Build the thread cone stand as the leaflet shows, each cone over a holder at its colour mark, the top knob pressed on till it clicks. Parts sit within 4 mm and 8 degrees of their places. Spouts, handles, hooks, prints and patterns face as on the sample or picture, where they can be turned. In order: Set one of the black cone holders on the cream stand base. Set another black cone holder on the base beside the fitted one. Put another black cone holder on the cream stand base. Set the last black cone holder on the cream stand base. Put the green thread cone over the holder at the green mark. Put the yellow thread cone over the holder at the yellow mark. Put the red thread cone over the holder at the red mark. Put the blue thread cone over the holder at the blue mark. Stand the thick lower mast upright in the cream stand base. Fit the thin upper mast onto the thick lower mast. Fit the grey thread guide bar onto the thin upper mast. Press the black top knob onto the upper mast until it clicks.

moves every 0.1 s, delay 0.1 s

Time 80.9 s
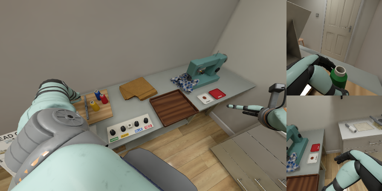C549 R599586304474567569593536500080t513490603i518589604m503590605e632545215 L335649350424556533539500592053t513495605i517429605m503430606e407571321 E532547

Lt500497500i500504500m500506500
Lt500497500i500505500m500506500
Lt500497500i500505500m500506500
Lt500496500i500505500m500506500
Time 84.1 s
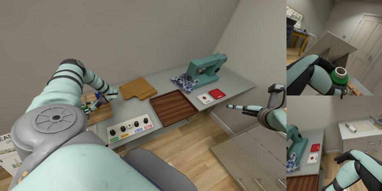C549 R599586304474567569593536500080t513490603i518589604m503590605e632545215 L409630336404528507508505600035t513490605i517443605m503441605e429557337 E532547

L553493473497516491500
L551492468497518490500
L548492463497520489500
L544494461497520488500
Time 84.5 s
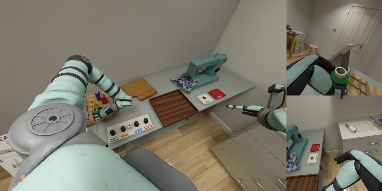C549 R599586304474567569593536500080t513490603i518589604m503590605e632545215 L432627324415542531537505593035t513490605i517443605m503441605e436555340 E532547

L538498459497519489500
L531503461498517490500
L520510472499512493500
L510515485499507495500
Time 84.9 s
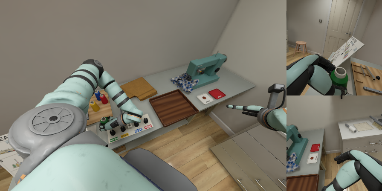C549 R599586304474567569593536500080t513490603i518589604m503590605e632545215 L446630309433555550560500580035t513490605i517443605m503441605e447563341 E532547

L504511493
hold
hold
hold
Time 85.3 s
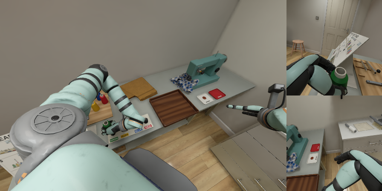C549 R599586304474567569593536500080t513490603i518589604m503590605e632545215 L447632308435556551561500579035t513490605i517443605m503441605e449566341 E532547

hold
L499506499498500499500
L498513499496500497500
L499516499
L499517499
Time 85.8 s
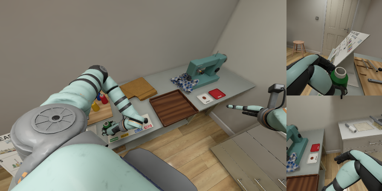C549 R599586304474567569593536500080t513490603i518589604m503590605e632545215 L447637308436559549561501579035t513490605i517443605m503441605e448569340 E532547

L499518499
L500518499
L500516499
L500513499
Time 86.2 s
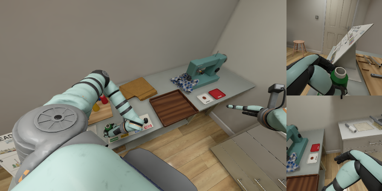C549 R599586304474567569593536500080t513490603i518589604m503590605e632545215 L447645308436559549561501579035t513490605i517443605m503441605e450575339 E532547

L500507499
hold
Lt500477496i500514496
hold
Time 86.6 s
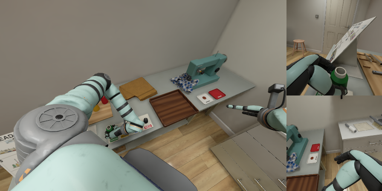C549 R599586304474567569593536500080t513490603i518589604m503590605e632545215 L447648308436560549561501579035t513490605i517443605m503441605e450576338 E532547

Lt500483497i500510497m500506498
Lt500494499i500504499m500502499
Lt501501500i499499500m500499500
L499497499t501501500i499498500
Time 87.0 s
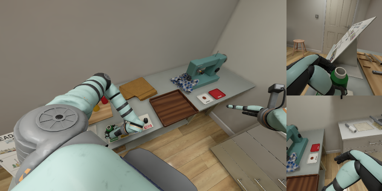C549 R599586304474567569593536500080t513490603i518589604m503590605e632545215 L447648308436560549561501579038t512491604i518442605m503440605e450576338 E532547

L500495499t501501500i499498500m500498500
L502487498t500502500i500498500m500497500
L502478498t500505500i500493500m500493500
L495472508499499497500t500509500i500485500m500487500
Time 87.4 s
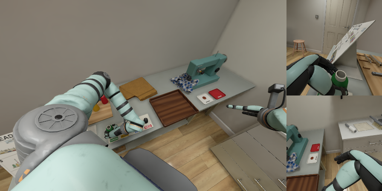C549 R599586304474567569593536500080t513490603i518589604m503590605e632545215 L447643308436560549561501579043t513494604i517439606m503437605e450573339 E532547

L484471522498498494500t500513500i500481500m500483500
L473483534499497495500t500509500i501485500
L466497541500497498500t500503500
L463505544502498502500t500498500
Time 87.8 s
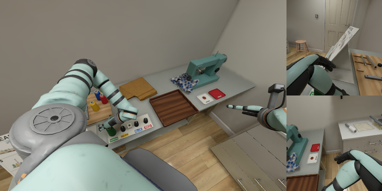C549 R599586304474567569593536500080t513490603i518589604m503590605e632545215 L437636321439565545558499581072t513505605i518420606m503420605e435557340 E532547

L463507544503499506500
L463505543504501509500
L463503542505503509500
L464501540504503505500
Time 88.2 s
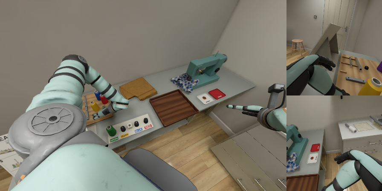C549 R599586304474567569593536500080t513490603i518589604m503590605e632545215 L421639340432556548558501581070t513503605i518420606m503420605e431554338 E532547

L466498536502503502500
L473497528501503500500
L481497519501503499500
L490498509
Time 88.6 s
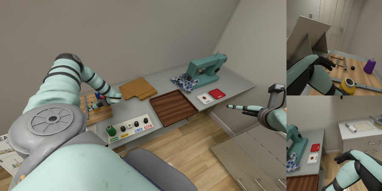C549 R599586304474567569593536500080t513490603i518589604m503590605e632545215 L409638354434555551561500579070t513503605i518420606m503420605e426551336 E532547

hold
hold
hold
hold
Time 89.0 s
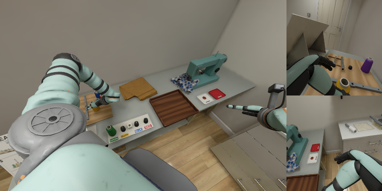C549 R599586304474567569593536500080t513490603i518589604m503590605e632545215 L408638354434555552561500579070t513503605i518420606m503420605e426551336 E532547

hold
L496506502t500496500i500503500m500505500
L493514505
L492517506t500496500i500503500m500505500
L492517506t500496500i500503500m500505500
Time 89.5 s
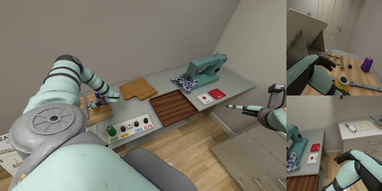C549 R599586304474567569593536500080t513490603i518589604m503590605e632545215 L406642356434554552561500579064t513499605i518422606m503424605e427556337 E532547

L493515505t500496500i500503500m500505500
L494511503i500503500m500505500
L497506501t500496500i500503500m500505500
Li500503500m500505500
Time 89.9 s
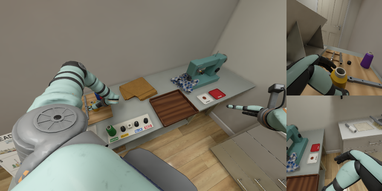C549 R599586304474567569593536500080t513490603i518589604m503590605e632545215 L403649358434554551561500579056t513495605i518425606m503429605e428561336 E532547

Lt500496500i500503500m500505500
Lt500497500i500503500m500505500
Lt500496500i500503500m500505500
Lt500496500i500504500m500505500
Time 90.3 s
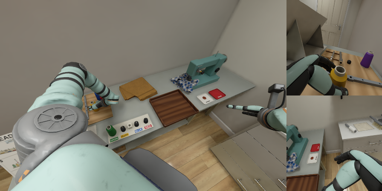C549 R599586304474567569593536500080t513490603i518589604m503590605e632545215 L403649358434555552561500579047t513492605i518429606m503435605e428561336 E532547

Lt500496500i500504500m500505500
Lt500496500i500504500m500505500
Lt500501500i500505500m501500500
Li500505500m500499500
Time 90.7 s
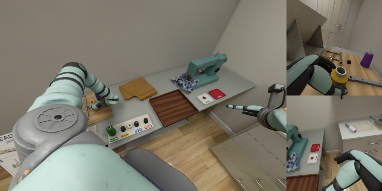C549 R599586304474567569593536500080t513490603i518589604m503590605e632545215 L403649358434555552561500579041t513490605i518434606m503439606e428561336 E532547

Li500506500
Li500506500
Li500507500
Lt500496499i500503499m500502499
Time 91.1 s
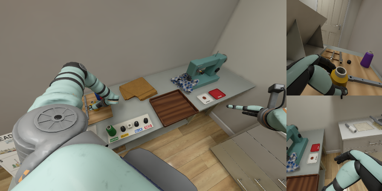C549 R599586304474567569593536500080t513490603i518589604m503590605e632545215 L403649358434555552561500579040t513491605i518440606m503437606e428561336 E532547

Lt500489499i500506498m500504499
Lt501483497i500508497m500506498
Lt501483498i499509498
Lt501483498i499511498m500506499
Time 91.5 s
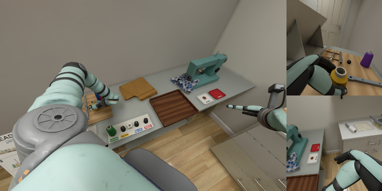C549 R599586304474567569593536500080t513490603i518589604m503590605e632545215 L403649358434555552561500579036t513489604i518441605m503439605e428561336 E532547

L500496498500500501500
L502488497501498503500t501483497i500512497
L507479495503496505500t501482497m501506498
L520477487505491509500
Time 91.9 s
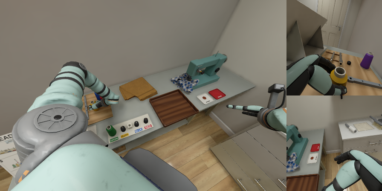C549 R599586304474567569593536500080t513490603i518589604m503590605e632545215 L404646358432552551560500580035t513488605i518441605m503440605e429558337 E532547

L534479478508487513500t501480497i499512497m501507498
L544482471509488514500t501478496i499514496
L548485468508490512500
L548486467506496506500
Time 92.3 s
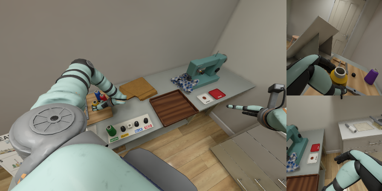C549 R599586304474567569593536500080t513490603i518589604m503590605e632545215 L422637346415531543545500589035t512488605i518441605m504440605e441560340 E532547

L547485466504502501500t502478496m500508498
L546483465500508496500e519497503
L545482464496513492500
L544483463494518491500
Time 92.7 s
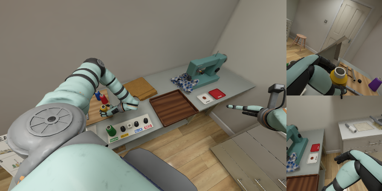C549 R599586304474567569593536500080t513490603i518589604m503590605e632545215 L442630332423535552555497584035t512488605i518441605m503440605e450559342 E532547

L543486463492520491500
L540492465490519492500
L536501468490516494500
L523511478493511496500
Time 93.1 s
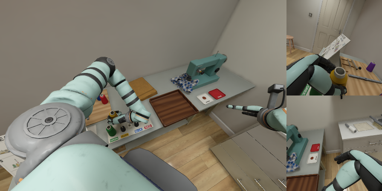C549 R599587305474567569593536500080t513490603i518589604m503590605e632545215 L460628317444551566576499565035t512488605i518441605m503440605e465561342 E532547

L510516489496507498500
L503511496
L500504498499501499500
L499500499t503478495
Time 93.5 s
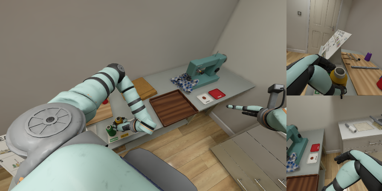C549 R599586304474567569593536500080t513490603i518589604m503590605e632545215 L463633315449554567580500560035t512488605i518441605m503440605e469566340 E532547

hold
hold
L500502499498500499500
L499505500497500498500
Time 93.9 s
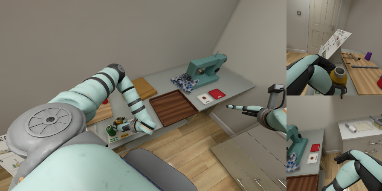C549 R599586304474567569593536500080t513490603i518589604m503590605e632545215 L463634315450556566580500560035t514488604i518441605m503440605e469566340 E532547

L498506500498500497500
L498506499498500497500
L499511499
L500515499
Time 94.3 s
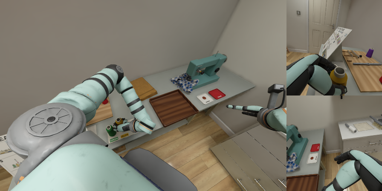C549 R599586304474567569593536500080t513490603i518589604m503590605e632545215 L463637315452559565580499560035t514488604i518441605m503440605e467568340 E532547

L500517499500500499500
L499518499
L499517500
L499514499e499513496
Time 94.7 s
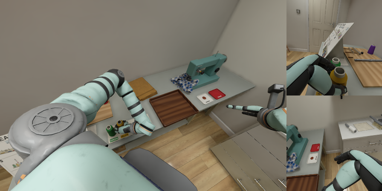C549 R599587304474567569593536500080t513490603i518589604m503590605e632545215 L463646315452560565580499560035t514488604i518441605m503440605e468574338 E532547

L499507499
hold
hold
L500499499
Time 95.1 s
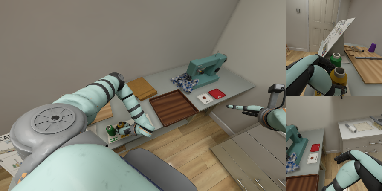C549 R599586304474567569593536500080t513490603i518589604m503590605e632545215 L463648315452560565580498560035t514488604i518441605m503440605e467576338 E532547

Lt501484498i499510498m500506498
Lt500495499i500503499m500502499
L499498500t500501500i500499500m500499500
L499497500t500501500i500499500m500498500
L499495499t500501500i500498500m500498500
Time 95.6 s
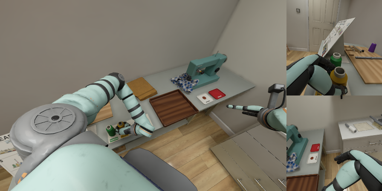C549 R599586304474567569593536500080t513490603i518589604m503590605e632545215 L463648315453560565580498560038t514490604i518440605m503439605e467575338 E532547

L501487497t500502500i500498500m500497500
L502478497t500504500i500493500m500493500
L496471506500499500500t500509500i500487500m500488500
L488470520500497500500t499509500i500486500m500487500
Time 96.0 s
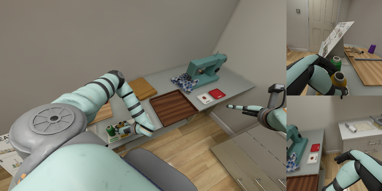C549 R599586304474567569593536500080t513490603i518589604m503590605e632545215 L463639315452560564580498560049t514494604i518433606m503432605e466569340 E532547

L478482534500495500500t499505500
L470496543500493501500t499501500
L466503546500491503500
L465506546500491504500
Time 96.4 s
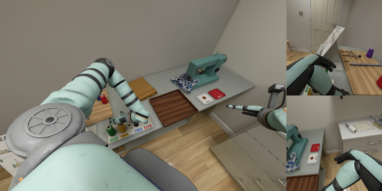C549 R599586304474567569593536500080t513490603i518589604m503590605e632545215 L453636330447560560574499567063t513499604i518424606m503423605e452557343 E532547

L464506545500493504500
L464504545500496504500e481496498
L463502544500500502500e480498497
L462501544500505500500e481495497
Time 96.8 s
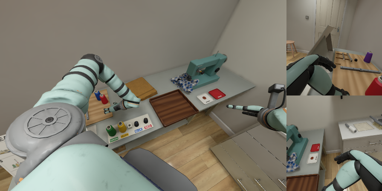C549 R599586304474567569593536500080t513490603i518589604m503590605e632545215 L438638350438557554567504574063t513499604i518423606m503423605e443555342 E532547

L463500541500509498500e480492496
L466498537500512496500
L474497528500511496500
L482498519500508497500
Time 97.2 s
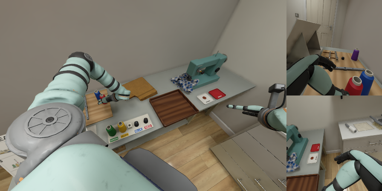C549 R599586304474567569593536500080t513490603i518589604m503590605e632545215 L423638368448560560576501565063t513499604i518423606m503423605e434551339 E532547

L491499510500505499500
hold
L500498499
hold
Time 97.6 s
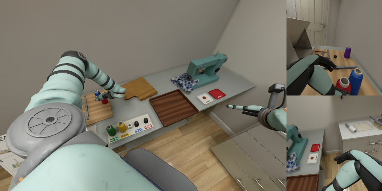C549 R599586304474567569593536500080t513490603i518589604m503590605e632545215 L420638372452561563580500560063t513499604i518423606m503423605e432550339 E532547

hold
hold
L498504501500500499500t500499500
L496511504t500493500i500503500m500502500
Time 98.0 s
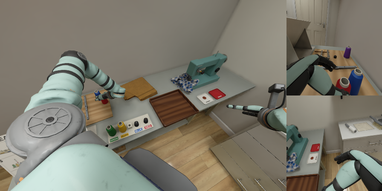C549 R599586304474567569593536500080t513490603i518589604m503590605e632545215 L419640372452561563580500560062t513498604i518423606m503423605e432551339 E532547

L495516507t500498500i500502500
L494519508t500495500i500503500
L494517506t500488500i500508500m500505500
L495512504t500498500i500501500m500501500
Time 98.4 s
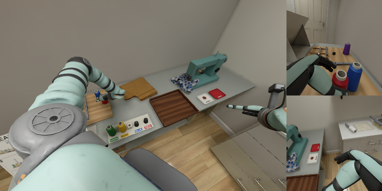C549 R599586304474567569593536500080t513490603i518589604m503590605e632545215 L417647375452561563580500560053t513492605i518427606m503425605e434558339 E532547

L498505502t500502500m500501500
hold
Lt500504500
hold
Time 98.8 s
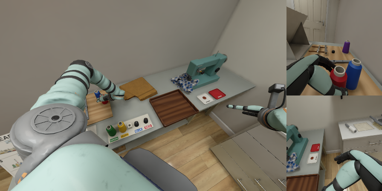C549 R599586304474567569593536500080t513490603i518589604m503590605e632545215 L416649376453561563580500560055t513494605i518427605m503426605e434560339 E532547

Lt500498500i500502500m500503500
Lt500496500i500504500m500505500
Li500504500
Lt500496500i500504500m500505500
Lt500496500i500505500m500505500
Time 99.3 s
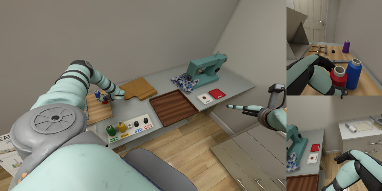C549 R599586304474567569593536500080t513490603i518589604m503590605e632545215 L416649376453561563580500560046t513490605i518431605m503432605e434560339 E532547

Lt500496500i500505500m500505500
Lt500496500i500505500m500505500
Lt500496500i500505500m500505500
Lt500501500i500505500m500501500
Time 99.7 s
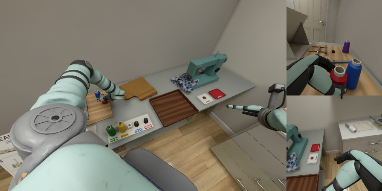C549 R599586304474567569593536500080t513490603i518589604m503590605e632545215 L416649376453561563580500560038t513487605i518436606m503436606e434560339 E532547

Lt500497499i500502499m500502499
L500499499t501489498i500506499m500504499
Lt501480496i499510498m500506498
Lt501479495i499512497m500507498
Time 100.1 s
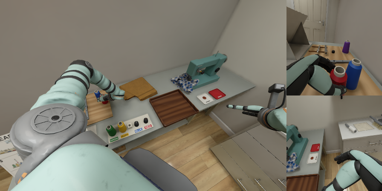C549 R599586304474567569593536500080t513490603i518589604m503590605e632545215 L416649376453561563580500560036t513486604i518438605m503437605e434560339 E532547

Lt501479495i499513497m501508498
hold
Li500513497
hold
L500497499
L502488498500499501500
